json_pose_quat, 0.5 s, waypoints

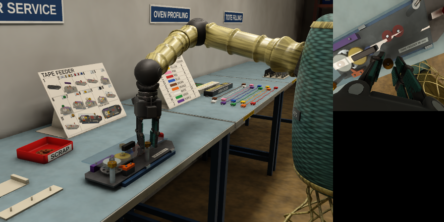R 642 -116 93, 1 0 -100, -93 -36 0, 30. Base. Camera 550 985 488, 3 -97 -25, -100 -3 2
{"arm": {"position": [0.642, -0.116, 0.093], "rotation": [0.000, -0.825, 0.565, -0.003], "gripper": 0.030}, "base": [0.000, 0.000, 0.000]}

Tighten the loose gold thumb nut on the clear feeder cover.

{"arm": {"position": [0.643, -0.116, 0.093], "rotation": [0.002, -0.996, 0.090, -0.002]}}
